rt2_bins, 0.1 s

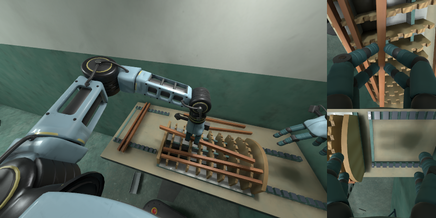R 532 -361 227, 0 0 -100, 14 -99 0, 112, tips 19 -66 131, 19 66 131, -19 66 131, -19 -66 131. L 426 12 172, 3 -11 -99, 100 -8 4, 5, tips 19 11 130, 19 -11 130, -19 -10 130, -19 11 130. Base. Camera 129 32 619, 65 29 -70, 41 -91 0

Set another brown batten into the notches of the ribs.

0 128 128 128 128 128 128 0 128 128 128 128 128 128 128 128 128 128 128 128 126 118 125 127 128 137 255 128 128 128 128 128 128 128 128 128 128 128 128 128 128 128
